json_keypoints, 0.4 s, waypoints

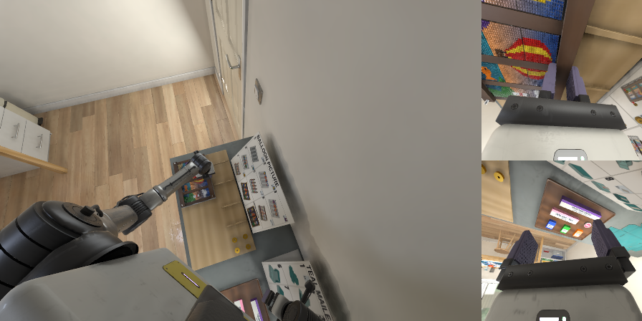R 74 -210 1077, -20 7 -98, -7 -100 -6, 94. L 334 338 873, 0 0 -100, 77 -63 0, 21. Base. Camera 207 31 1796, 30 20 -93, 56 -83 0
{"right": {"points": [98.9, -219.0, 1194.4, 78.3, -153.7, 1080.6, 70.6, -267.2, 1073.9]}, "left": {"points": [334.9, 337.3, 992.7, 350.3, 324.7, 872.6, 318.7, 350.6, 872.8]}, "base": [0.0, 0.0, 0.000]}

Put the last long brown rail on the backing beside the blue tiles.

{"right": {"points": [99.0, -219.0, 1194.6, 78.3, -153.7, 1080.8, 70.6, -267.2, 1074.1]}, "left": {"points": [333.1, 336.6, 990.7, 340.5, 330.2, 870.7, 325.1, 342.9, 870.7]}, "base": [-0.3, -0.4, 0.000]}
